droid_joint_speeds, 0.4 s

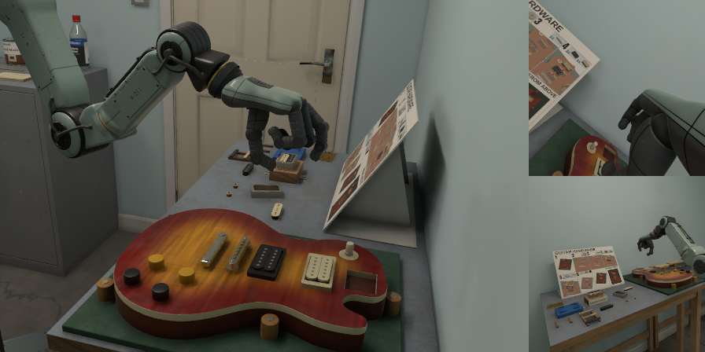R joints 61 21 111 12 -76 -15, 441 -537 209, 19 -30 -94, 68 -65 34, 38, tips 19 17 139, 20 95 140, 8 52 89, -14 48 80. Torso joints 693. Base. Camera 8 -1155 498, 48 79 -39, 86 -50 5

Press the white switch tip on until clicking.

[0.00, 0.00, 0.02, 0.00, -0.01, 0.00, 0.67, 0.000, 0.000, 0.000, 0.000, 0.000, 0.000, 0.000, 0.000, 0.000, 0.000, 0.000, 0.000, 0.000, 0.000, 0.000, 0.000]
